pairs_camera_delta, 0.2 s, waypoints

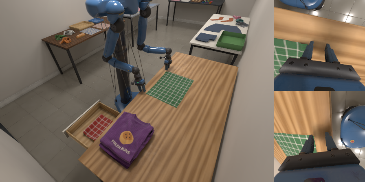R 58 -4 1417, 31 84 44, -77 -5 64, 40. L 372 -277 1697, 10 75 65, 55 -59 59, 40. Base. Camera 1798, -4 -73 -68

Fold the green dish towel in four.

R: position x=+4 y=-25 z=-22 rotation rx=+4.2 ry=+2.9 rz=+5.7 grip=+4 | L: position x=+3 y=-25 z=-25 rotation rx=+1.0 ry=+4.8 rz=+4.9 grip=+4 | base forward=+0 left=+0 turn_left=+0.0
